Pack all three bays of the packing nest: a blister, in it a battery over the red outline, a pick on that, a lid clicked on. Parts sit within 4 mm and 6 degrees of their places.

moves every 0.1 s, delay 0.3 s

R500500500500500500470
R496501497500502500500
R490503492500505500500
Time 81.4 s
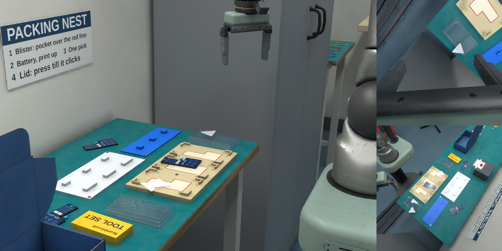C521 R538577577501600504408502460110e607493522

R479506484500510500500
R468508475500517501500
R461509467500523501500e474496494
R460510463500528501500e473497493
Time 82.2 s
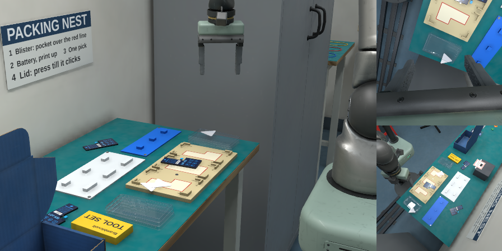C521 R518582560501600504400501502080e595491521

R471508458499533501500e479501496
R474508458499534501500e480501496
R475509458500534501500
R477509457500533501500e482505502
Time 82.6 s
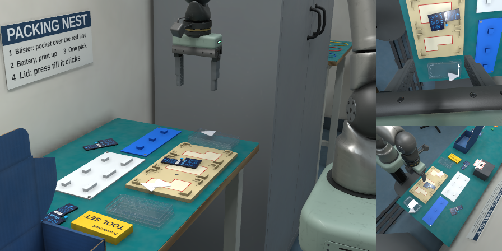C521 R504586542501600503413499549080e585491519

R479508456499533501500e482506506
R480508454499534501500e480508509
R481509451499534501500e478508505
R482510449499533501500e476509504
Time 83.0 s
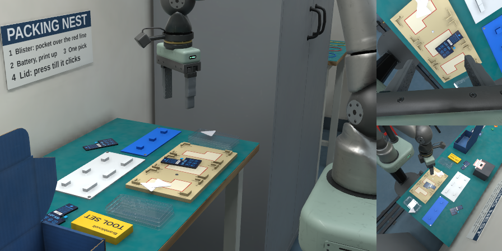C521 R493590523501600502448499585080e576493518

R484511448499532501500e473511505
R486511448499531500500e470514505
R488510449499527500500e470515505
R490510452500523501500e470517505
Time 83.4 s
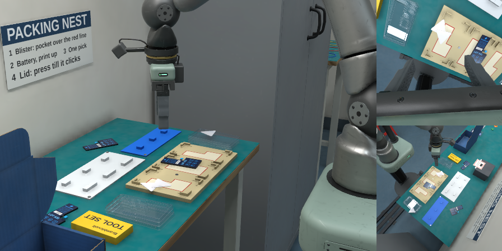C521 R485594501500600501496499600080e566496520

R493509464500517501500e475516505
R496506476499510500500e484510502
R498502488499505500500e492504499
R499501496
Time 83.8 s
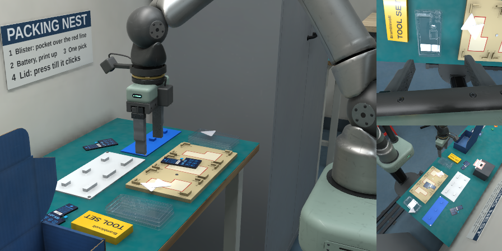C521 R481598481500600501530499595080e552503522

hold
hold
hold
R500502500
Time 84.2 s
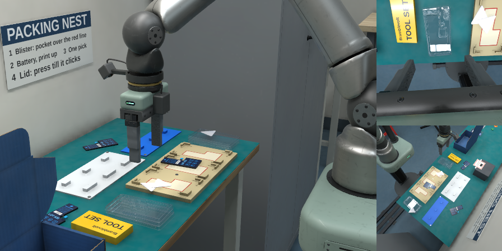C521 R480600475500600500540500592080e548506522

R500508500e501509500
R500517500e501518500
R500523500e500522500
R500526500e498522500
R500524500e499522501
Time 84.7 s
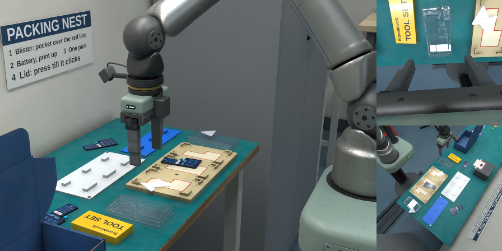C521 R480603475500600500540500592080e547507522

R500521500e500521500
R500519500e501520500
R500517500e501519500
R500511500e503516500
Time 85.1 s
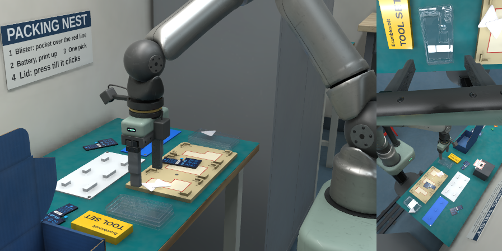C521 R480614475500600500540500592080e547517523

R500504500
hold
hold
hold
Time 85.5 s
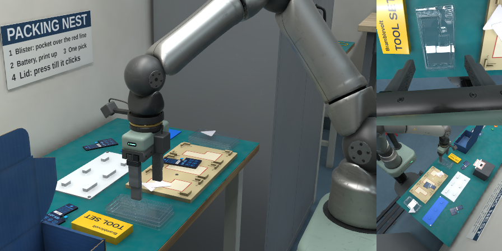C521 R480620475500600500540500592080e548525522

hold
R499502500502500504500
R498502501504500509500
R497502502507500516500e516487490
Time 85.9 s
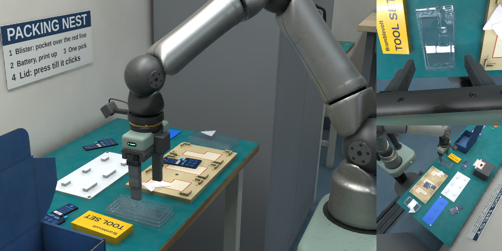C521 R480620475500600500540500592080e548526522

R494503503509500521500e518486489
R494503503510499523500e516487487
R495502502509499522500e513489486
R497501501506500516500e508493489
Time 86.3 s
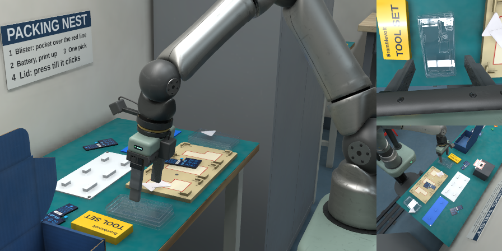C521 R478621475482598508540500592080e552522519

R498500500504500510500
R498500501e500499497
R500500500501500501500e499501501
hold
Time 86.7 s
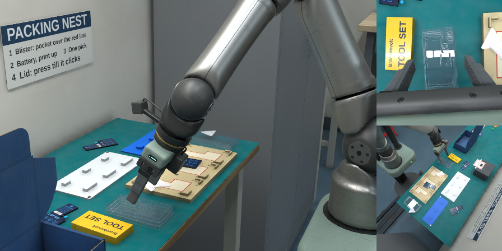C521 R477622476457589518539500592080e557517514

R500500500
R499501501
R497507502e490507509
R494514502e481515517
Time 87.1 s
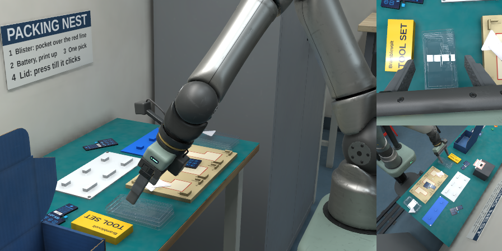C521 R476622476454587519539500592080e558517513

R493517503e478518520
R495515502e481518518
R498512501e485515514
R500509500e490511510
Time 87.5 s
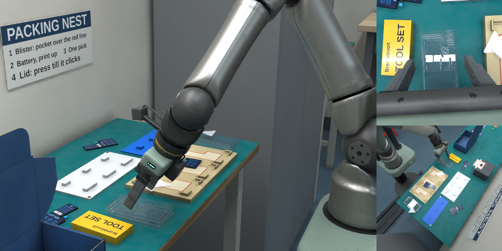C521 R475625477454587520539500592080e553520517

R500505500e494508508
Re496507508
R500500500
hold
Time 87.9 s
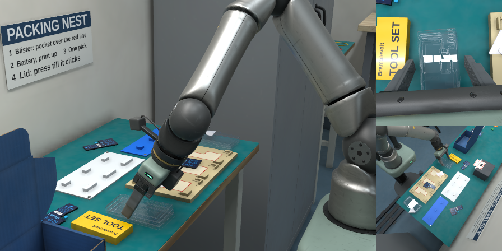C521 R474630477454587519539500592080e547527523

hold
R500500500500500500483
hold
hold
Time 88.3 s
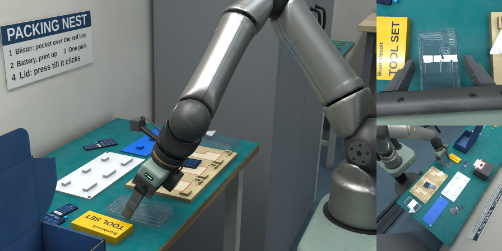C521 R474631477454587519539500592080e545529525

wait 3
R500492500
R501484502
R506477513
R512475526500501500500
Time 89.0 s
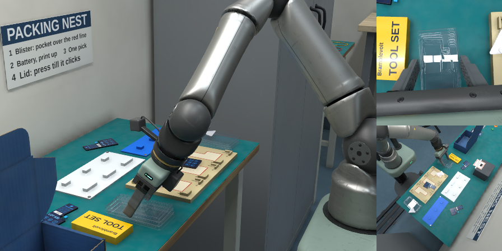C521 R474631477454587519539500592066e545529525

R518480538
R520488544500501500500e545490518
R521494547e543496520
R521496547500501500500e543499520
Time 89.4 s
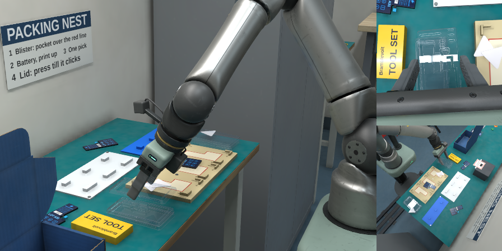C521 R476621483454586520539500592066e556523527

R522498548e542503521
R522500548500501500500e541506522
R522502548500502500500e540509521
R522503548e539512519
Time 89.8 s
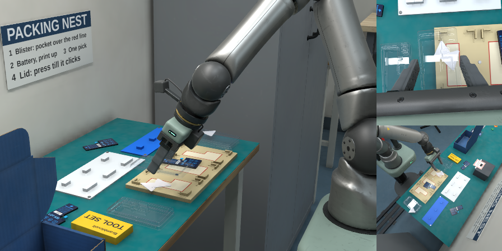C521 R485618503454586520541500591066e576521536

R522505547e538513518
R521506547500501500500e536515516
R521509546e533516513
R520511543e531516512
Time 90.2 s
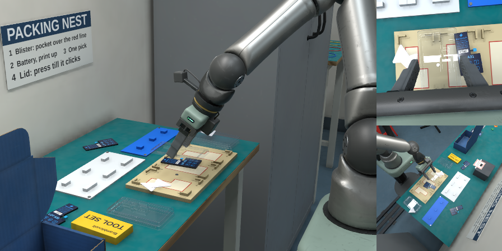C521 R494618522454586521542501591066e594524545

R516512535501501500500e521513510
R512513527e513510507
R507513516500501499500e506507506
R504510507e500504504
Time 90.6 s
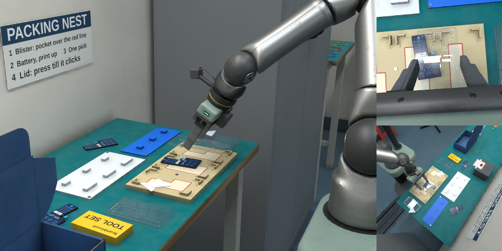C521 R504622544454586521543501590066e610531552

R501505502
hold
hold
hold
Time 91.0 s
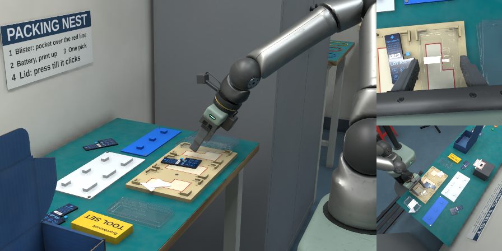C521 R508627552455587522544500590066e613535555

R500505499
R500510499
R500510500
R500508500
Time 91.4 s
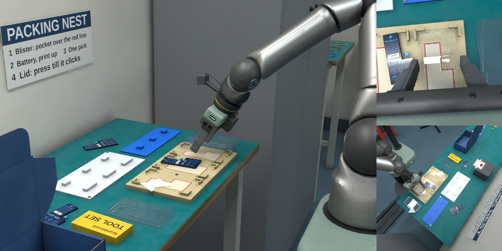C521 R508628552455587522544500590066e613535555

R500505500
R500502500500500500506
hold
hold
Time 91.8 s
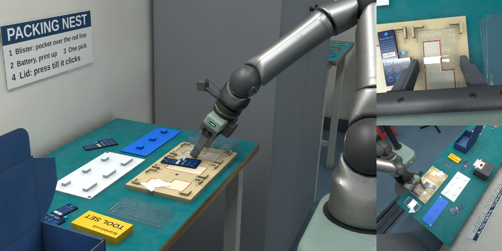C521 R508632552455587522544500590066e611536556

hold
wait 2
R500493500
R499484498500500500484
R493477489500498501500
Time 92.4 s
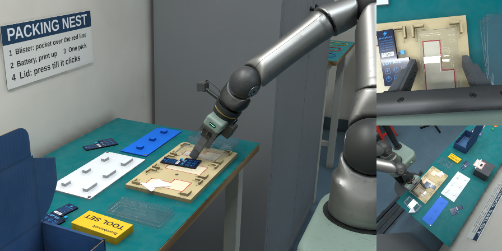C521 R508632552455587522544500590072e611536557

R485475480500496501500
R478483472501495501500
R476493469501496500500e472493498
R482499476500497500500e476497500
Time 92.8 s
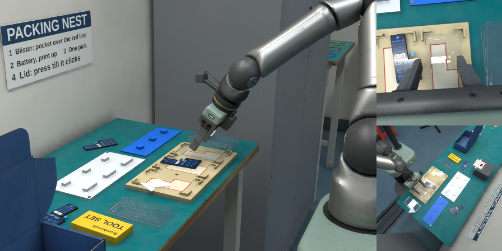C521 R506624549454586521542500591056e612533554

R489501486e485498499
R495501493500499501500e493499499
hold
hold
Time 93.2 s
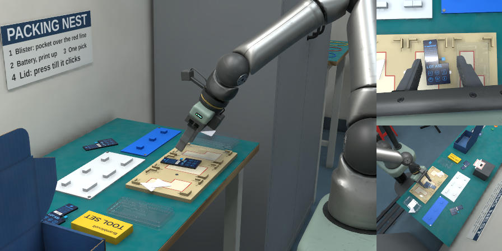C521 R497621538453586519537500593056e602530552

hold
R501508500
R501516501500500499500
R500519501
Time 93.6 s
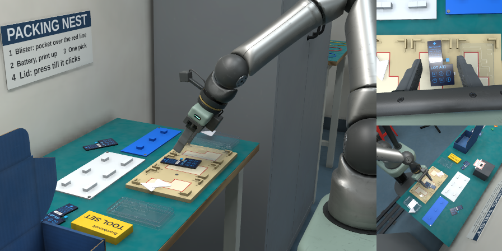C521 R496621537452586519536500593056e601530552

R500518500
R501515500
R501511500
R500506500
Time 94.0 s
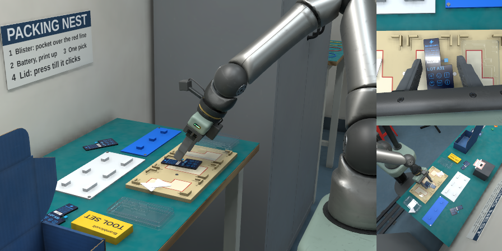C521 R496628537453586519536499593056e598531553

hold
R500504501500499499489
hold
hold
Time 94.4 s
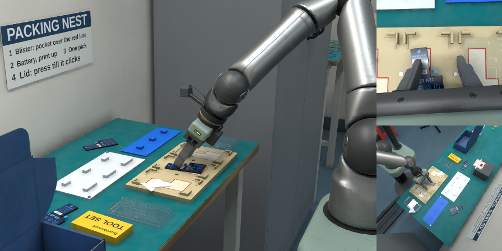C521 R497631537452586519536500593055e595532554

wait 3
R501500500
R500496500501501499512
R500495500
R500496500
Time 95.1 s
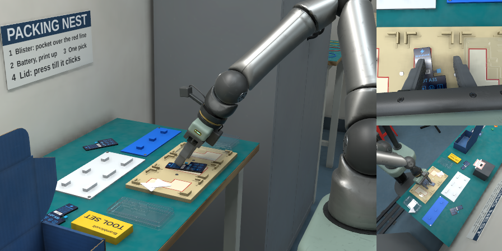C521 R496631537452586518535501594044e596532555

R500494500
R500490500
R501484501
R500481501
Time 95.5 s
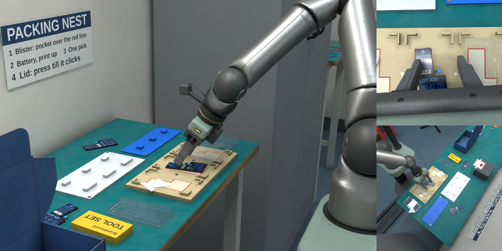C521 R497630537453586519536500593056e596531553

R500486501
R500494500
R500498500
hold
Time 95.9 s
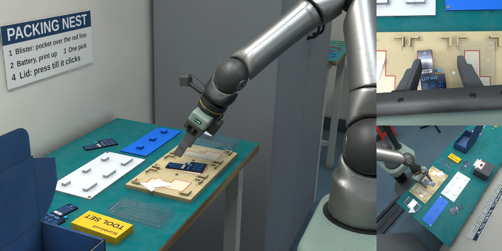C521 R497623537453586519536500593056e600529551

hold
R504508492499498499503e499504505
R508517486499496499500
R508520486499496499500
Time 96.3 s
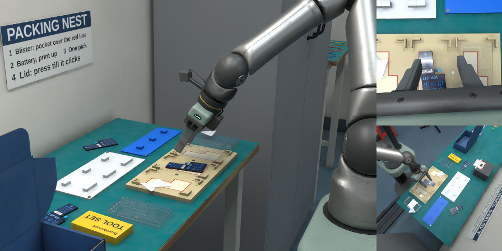C521 R497621537453586519536500593056e601529550

R506518489
R503514495500499499500
R501510498500499500500
R500506500
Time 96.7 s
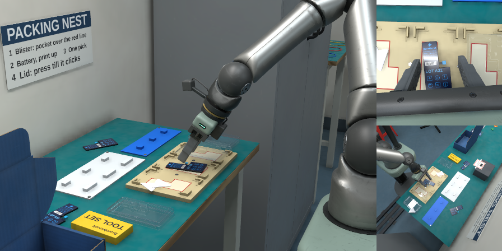C521 R499627533453587516532500595059e599530552

hold
hold
R500500500500500500485
hold
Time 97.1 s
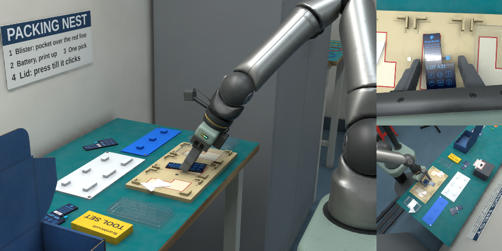C521 R500632531453587515531500595059e597531553

hold
hold
hold
hold
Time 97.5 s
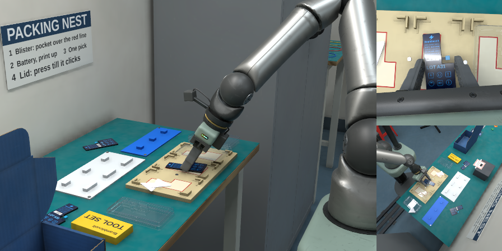C521 R500632531453587515531500595048e597531553

R500493500
R501484502
R506475510500503500500e523496494
R511472520500505500500e532499496
R516482531500507500500e533504498
R519496538500507500500e530507500
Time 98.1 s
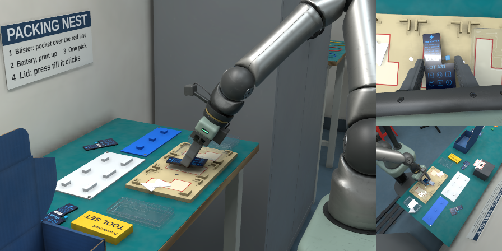C521 R500627532453587515532500595048e599530552

R517509533500506500500e520507502
R513515523500505500500e508505504
R507515513e501503503
R503511505
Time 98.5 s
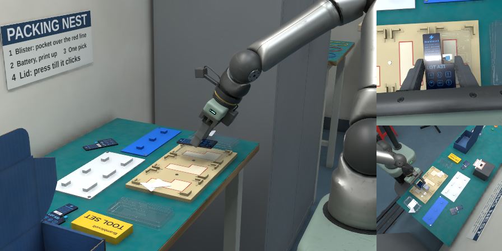C521 R508621546455587520541501591048e613531551

R500506501
hold
hold
hold
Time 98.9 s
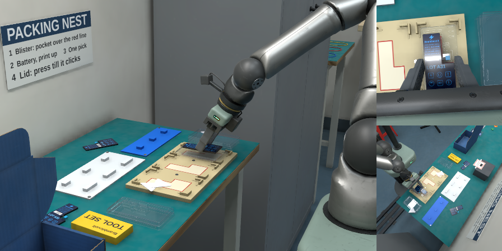C521 R510627551456587521544500590048e615533552

R500502500
R500505500
R500506500
R500504500
R500502500
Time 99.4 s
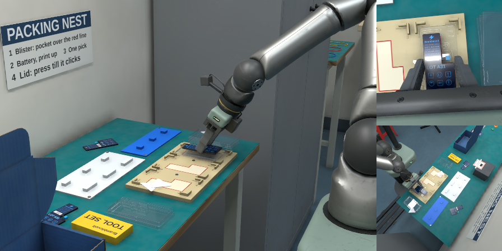C521 R510628551456587521544500590048e614533552

R500501500500500500510
R500500500500500500507
R500500500
hold
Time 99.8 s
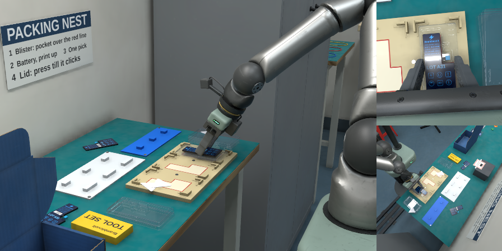C521 R510630551456587521544500590048e613533553

hold
hold
R500492500
R499484497500499500525
R492480483
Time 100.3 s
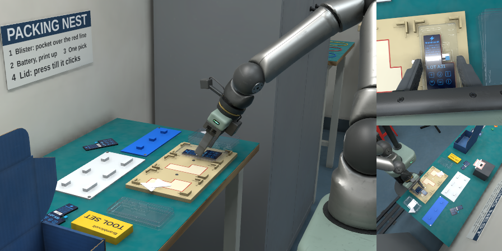C521 R510630551456587521544500590055e613533553

R485481468e483487490
R480488458e471484489
R478495453500499500500e463483486
R477499451e458484483
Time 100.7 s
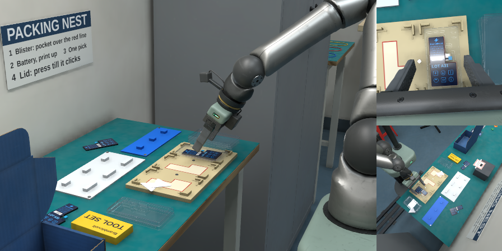C521 R509624548455587521543501590080e614531550

R478500451500499500500e457485481
R477501451500499501500e456487479
R477502451500499501500e456491478
R477503451e456494479
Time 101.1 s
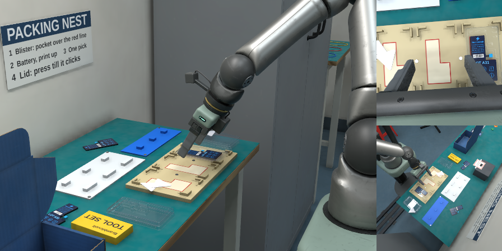C521 R500621528456587521542500591080e598524544

R478503451500498500500e456498480
R478503451e457502481
R478503451e457506482
R479503454500499500500e459508484
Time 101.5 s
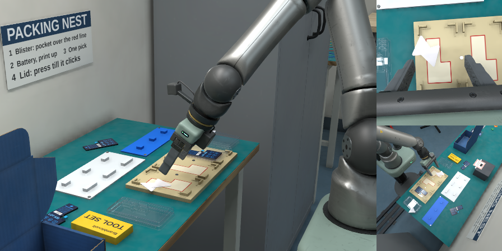C521 R491621509455587521541500591080e579519534

R481502460
R487501471
R492500482
R497500492
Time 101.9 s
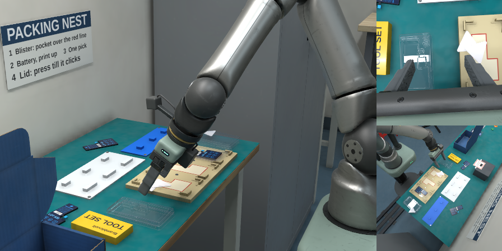C521 R480623485455587520540500592080e560521526

R499500498
hold
hold
R497507501
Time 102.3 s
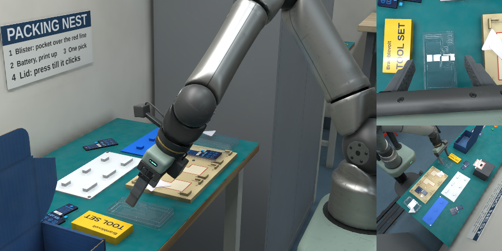C521 R476623476455587520540500592080e552523523

R495514503500501501500
R495517503
R497516501499501500500
R498513501
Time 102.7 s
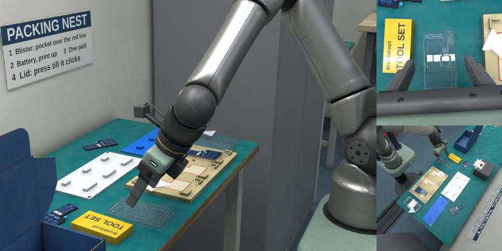C521 R476624476454587520539500592080e551524523

R500509501
R501504500
hold
hold
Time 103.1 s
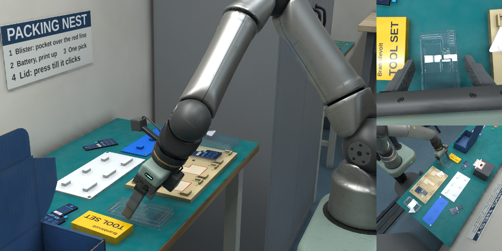C521 R474631477454587520541501591080e546527524

R500500500501500500483
hold
hold
hold
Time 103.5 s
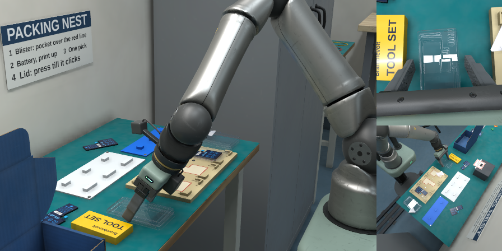C521 R474632477454587520541501591080e545528524

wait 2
R500493500
R500484502
R505476513
R511473525499501500500
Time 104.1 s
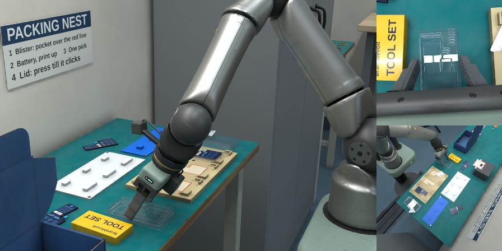C521 R474632477454586521541500591065e545528523

R516479537
R519488543
R520493547500501500500
R521496547
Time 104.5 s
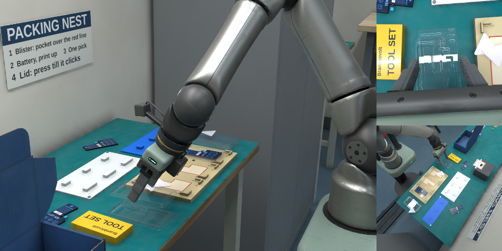C521 R476624481454586521541500591065e556522525

R521500548e538500517
R521503548501501500500e535504520
R520507547
R518509544500501500500
